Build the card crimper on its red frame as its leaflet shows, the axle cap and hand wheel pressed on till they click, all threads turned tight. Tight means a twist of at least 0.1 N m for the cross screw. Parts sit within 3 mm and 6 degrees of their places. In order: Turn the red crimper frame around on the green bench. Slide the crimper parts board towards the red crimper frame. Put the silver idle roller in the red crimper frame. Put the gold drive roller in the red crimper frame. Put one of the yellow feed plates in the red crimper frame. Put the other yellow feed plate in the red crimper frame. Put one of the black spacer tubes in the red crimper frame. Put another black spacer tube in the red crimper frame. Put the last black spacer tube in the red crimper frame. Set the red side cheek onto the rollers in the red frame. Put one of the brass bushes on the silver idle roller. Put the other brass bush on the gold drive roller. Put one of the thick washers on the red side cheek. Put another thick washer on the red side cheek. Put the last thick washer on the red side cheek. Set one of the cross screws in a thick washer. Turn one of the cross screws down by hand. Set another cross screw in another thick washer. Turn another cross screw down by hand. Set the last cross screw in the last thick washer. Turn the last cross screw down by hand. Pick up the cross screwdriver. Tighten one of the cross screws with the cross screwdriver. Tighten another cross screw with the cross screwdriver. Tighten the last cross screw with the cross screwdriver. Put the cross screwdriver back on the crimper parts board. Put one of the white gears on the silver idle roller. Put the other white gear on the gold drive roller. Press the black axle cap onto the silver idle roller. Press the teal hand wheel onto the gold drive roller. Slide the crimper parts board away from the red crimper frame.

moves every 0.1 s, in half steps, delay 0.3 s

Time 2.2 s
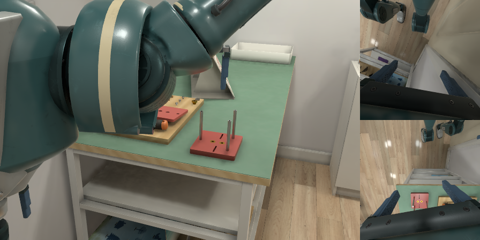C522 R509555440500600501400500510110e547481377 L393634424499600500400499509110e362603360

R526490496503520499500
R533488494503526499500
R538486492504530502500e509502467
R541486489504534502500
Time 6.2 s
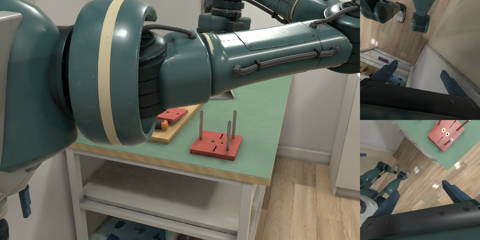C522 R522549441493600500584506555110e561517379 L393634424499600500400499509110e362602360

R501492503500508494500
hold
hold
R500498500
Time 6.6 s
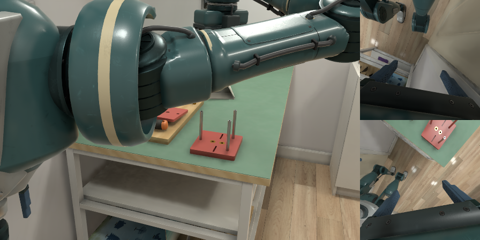C522 R522546442499600500588501548110e560513381 L393634424499600500400499509110e362603360

hold
hold
hold
hold
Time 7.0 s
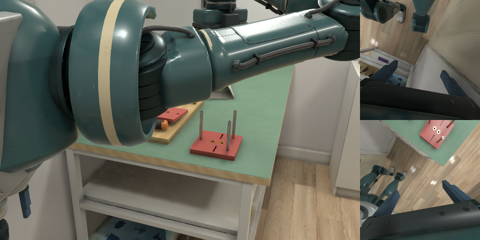C522 R522546442500600500588500547110e560513382 L393634424499600500400499509110e362603360

B500498501
B499496503
B498494505
B498493506
B498491507
B498490508
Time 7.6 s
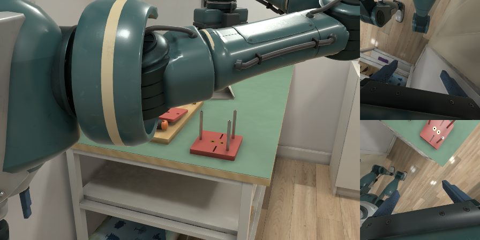C522 R522546442500600500588500548110e560513382 L393634423499600500400499508110e362603360

B497488510
B497486512
B496484513
B496483514
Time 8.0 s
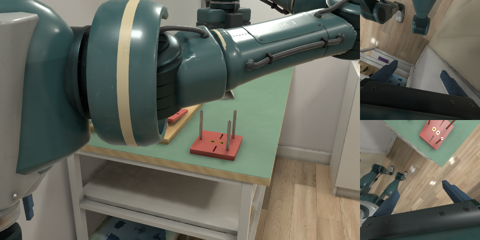C522 R524546443500600500587500550110e563513383 L396634421499600500400499506110e366603357

B496481515
B495480516
B495478518
B495477519
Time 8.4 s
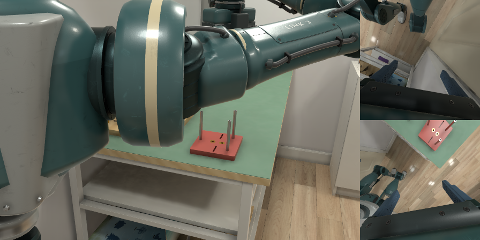C522 R527546444500600500585500553110e568513386 L400634417499600500400499502110e372603352

B495475520
B494474521
B493472523
B493471524
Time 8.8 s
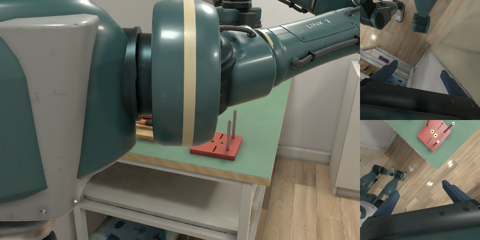C522 R531546447500600500582500558110e575513391 L405634413499600500400499496110e381603346

B493470524
B493469525
B493467526
B493466527
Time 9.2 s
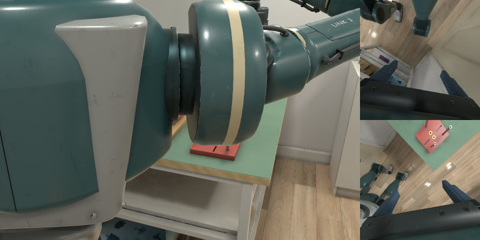C522 R536546450500600500577500563110e584513397 L413634407499600500401499489110e393603339

B493465528
B492465529
B492464530
B492463531
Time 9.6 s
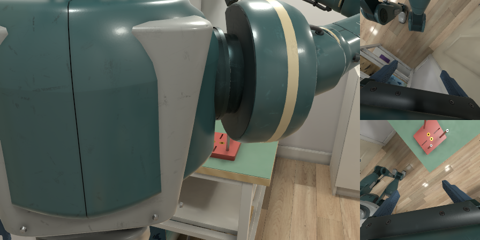C522 R542546454500600500572500569110e594513405 L423634402499600499402499481110e408603333

B492462531
B492461531
B492460532
B491460532
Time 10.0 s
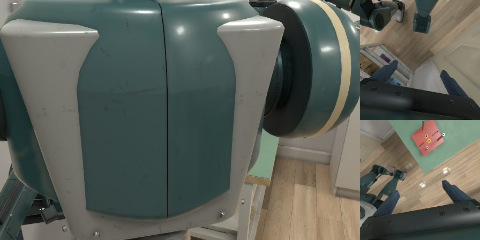C522 R548546459500600500565500576110e603513415 L434634396499600499404499472110e425603326

B491460532
B491460533
B491459534
B491459533
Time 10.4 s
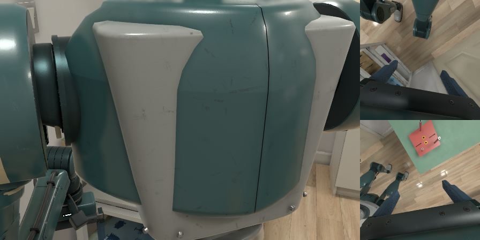C522 R554546465500600500558500582110e613513427 L446634391499600499407499463110e444603321

B492459533
B492458534
B491458534
B491459533
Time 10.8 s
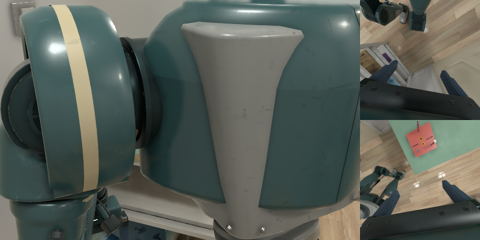C522 R559546472500600500549500587110e622513440 L459634388500600499411499454110e465603318

B491459533
B491459533
B491460533
B491460532
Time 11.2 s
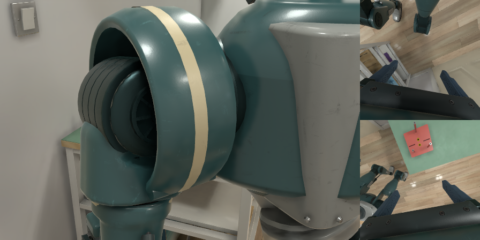C522 R563546479500600500540500592110e630513454 L473634386500600499416499445110e486603316

B492460532
B492461532
B492462531
B492463530
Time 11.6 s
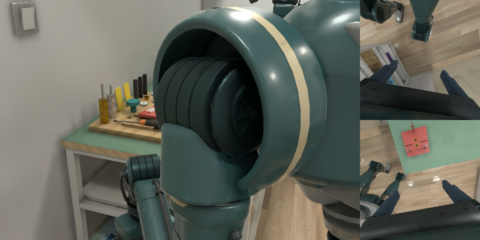C522 R567546487500600500531500595110e636513468 L487634385500600499422499437110e506603317

B492463530
B492464529
B492465528
B492466528
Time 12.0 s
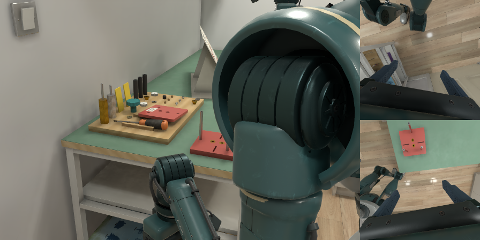C522 R570546495500600500522500598110e640513483 L499634385500600499429499430110e525603320

B493466527
B493468526
B493469525
B493470524
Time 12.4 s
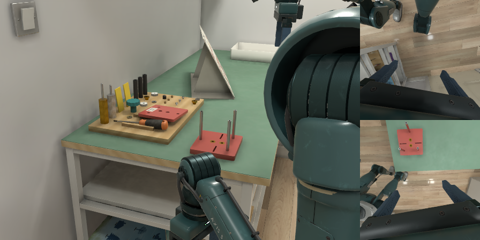C522 R572546502500600500513500599110e643513496 L511634387500600499435499424110e543603324

B494472523
B494473522
B494474521
B495476520
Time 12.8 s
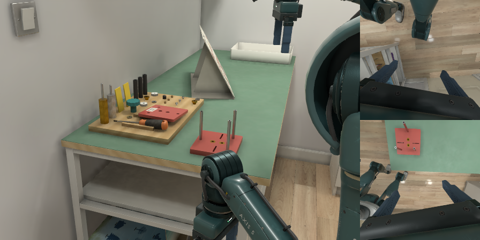C522 R573546508500600500506500600110e644513508 L521634389500600499441499419110e558603329

B495478519
B495479517
B495480516
B496481515
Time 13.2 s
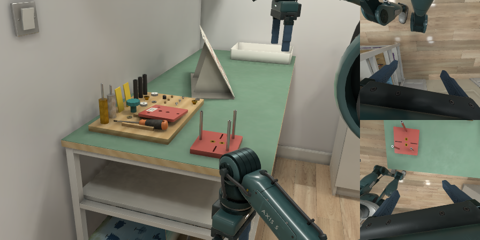C522 R574546514500600500499500600110e645513518 L529634391500600499446499416110e570603334

B496483513
B496485512
B497487511
B498489510
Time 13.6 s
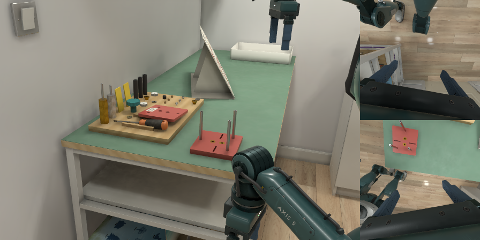C522 R574546518500600500495500600110e645513526 L536634393500600499450499413110e579603338

B498490508
B498492506
B498494505
B499495504
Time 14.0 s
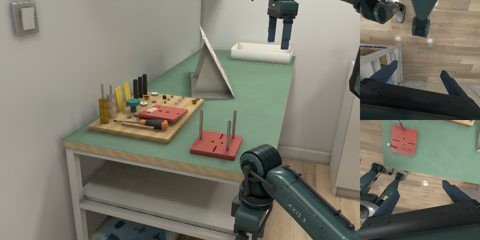C522 R574546521500600500491500600110e644513531 L539634395500600499453499412110e585603341

hold
hold
hold
R500500498
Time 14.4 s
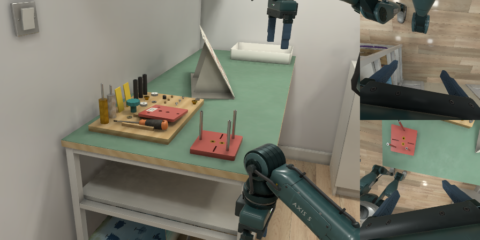C522 R574546522500600500490500600110e644513534 L541634396500600499454499411110e588603343

hold
hold
R500504500 L500504500
R500518500e500518500 L500518500e500518500
R500534500e500536500 L500536500e500536500
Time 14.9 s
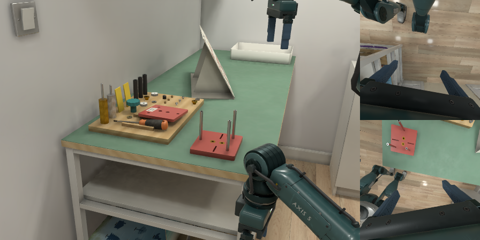C522 R574546522500600500490500600110e644513534 L541634396500600499454499411110e588603343

R500546500e500544500 L500546500e500544500
R500548500e502544500 L500548500e502542498
R500548500e502544500 L500548500e502542498
R500538500e498540500 L500538500e500542500
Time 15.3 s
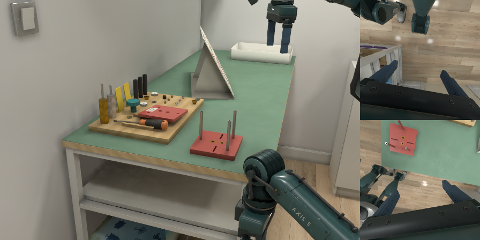C522 R574550522500600500490500600110e644517534 L541639396500600499454499411110e588606343

R500520500e498528500 L500520500e498532502
hold
hold
hold
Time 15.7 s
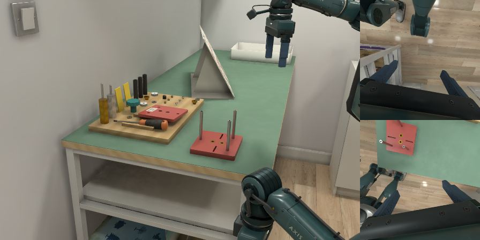C522 R574560522500600500490500600110e644526534 L541649396500600499454499411110e589615343

hold
hold
hold
L492498504502500504500
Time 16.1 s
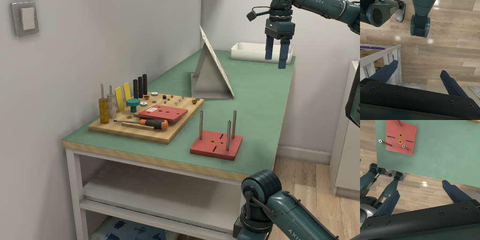C522 R574560522500600500490500600110e644528534 L541649396500600499454499411110e588617343

L482494512504500508500
L468490522506500514500
L456486530508498518500e474502502
L446480538512498524500e466500500
L434470546516500530500e462500502
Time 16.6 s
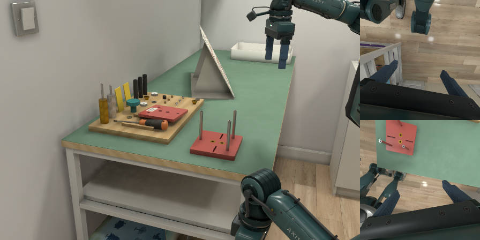C522 R574560522500600500490500600110e644528534 L538648398496600501454499411110e588617343

L426460554518502534500e458498506
L420448560522502538500e452496506
L414434568526502544500e446494506
L412418576528504548500e440490508
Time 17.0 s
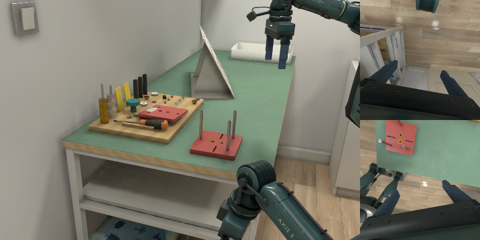C522 R574560522500600500490500600110e644528534 L526643406477597510455499411110e581617344

L412400582532506550500e434484510
L418384586536510552500e432480508
L426368586538514554500e428476506
L438350586538516558500e424470506
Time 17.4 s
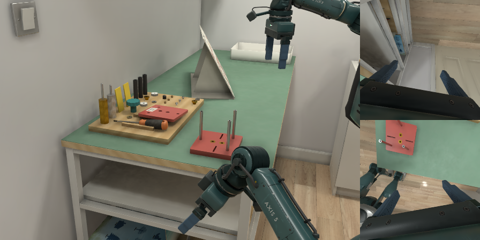C522 R574560522500600500490500600110e644528534 L507627422447580528453500412110e569616346

L452336584540520560500e422462504
L472326580542526560500e420454500
L492320574542532560500e418446498
L512322566538536558500e420438496
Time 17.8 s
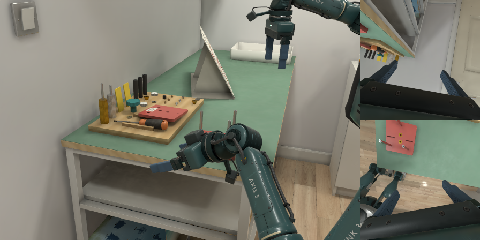C522 R574560522500600500490500600110e644528534 L491597441426542552443502418110e553611348

L536326556534542558500e422430492
L558340546528548558500e428424488
L576360538520552558500e434420486
L588384530512554556500e440414484
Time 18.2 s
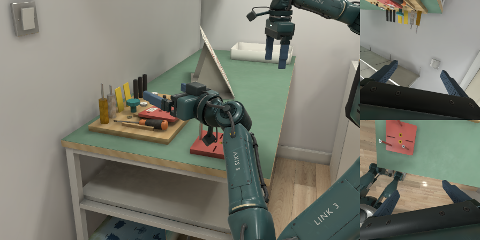C522 R574560522500600500490500600110e644528534 L491559457434491575425494434110e535599349

L596412518502556552500e448410480
L596440506490554550500e456408474
L590468496480552550500e466410474
L584492488474548550500e474410474
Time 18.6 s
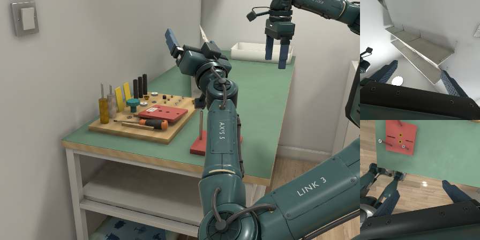C522 R574560522500600500490500600110e644528534 L508531465477461589413466464110e521582346

L580522484464546554500e480414476
L572536478464542556500e486426486
L566550474464538558500e488430496
L556560468462536560500e492440500
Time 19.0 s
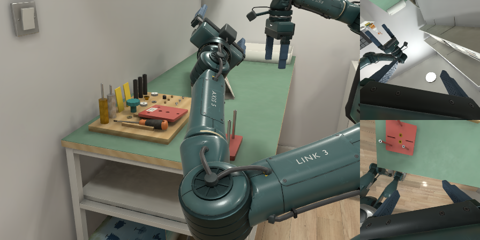C522 R574560522500600500490500600110e644528534 L526525464524477594425433503110e513563341

L542568462462534560500e494444506
L524570456462532558500
L504570448460530556500
L490558442460526552500
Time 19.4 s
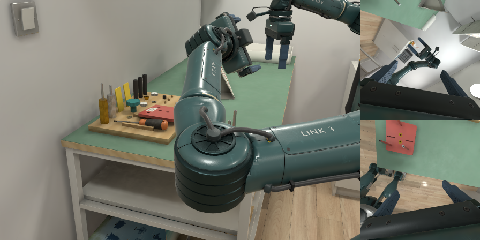C522 R574560522500600500490500600110e644528534 L539536458550520584465415540110e510548339

L478554438460522550500
L466546436460518546500
L458536434460514544500
L454524434462510540500
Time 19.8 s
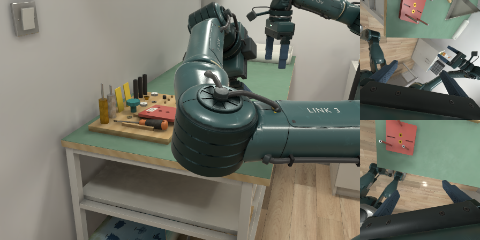C522 R574560522500600500490500600110e644528534 L540551446549562561510426567110e510537340

L454514436464508536500
L456506440466506532500
L458500444470504528500
L462496450472502524500
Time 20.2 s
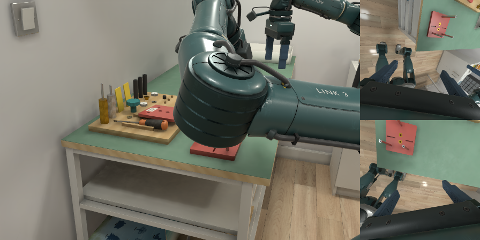C522 R574560522500600500490500600110e644528534 L530557432530589535536456582110e511528340

L466492454476502522500
L472490460478502518500
L478490468482500514500
L482492476486498512500
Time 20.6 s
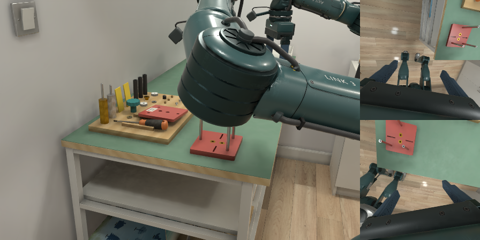C522 R574560522500600500490500600110e644528534 L522557420511598513544483588110e513521339

L488494482492500508500
L492496490496500504500
L496498496
hold
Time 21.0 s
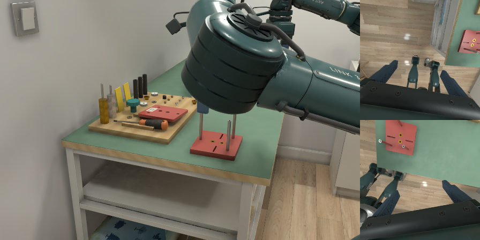C522 R574560522500600500490500600110e644528534 L517555413501600501545498589110e514518339

hold
E507498
E528494
E560487
E593481
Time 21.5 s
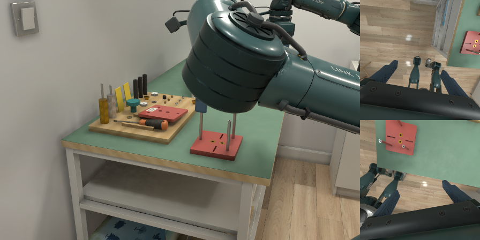C522 R574560522500600500490500600110e644528534 L516555412500600500545500589110e514517339

E618476
E628474
E621475
E598479
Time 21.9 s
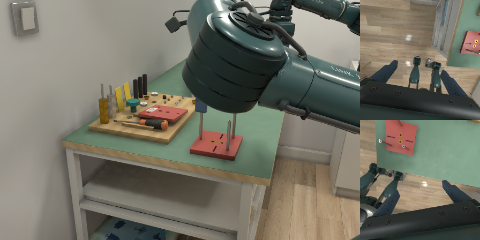C522 R574560522500600500490500600110e644528534 L516555412500600501545500589110e514517339

E563486
hold
hold
hold
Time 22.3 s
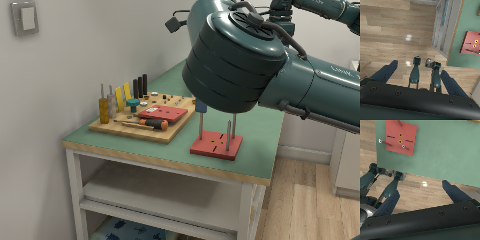C522 R574560522500600500490500600110e644528534 L516555412500600501545500589110e514517339

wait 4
B500499500
B501496501
B502492502
B503488503
